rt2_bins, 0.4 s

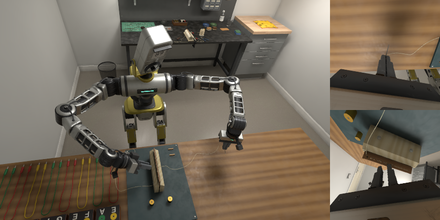R 508 -52 984, 1 80 -60, -84 -32 -44, 14. L 457 387 962, 0 1 -100, -30 -95 -1, 1. Base. Camera 915 -106 1808, -67 19 -72, 20 98 7

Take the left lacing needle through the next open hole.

0 129 131 118 126 189 82 223 144 40 129 127 128 30 255 128 128 128
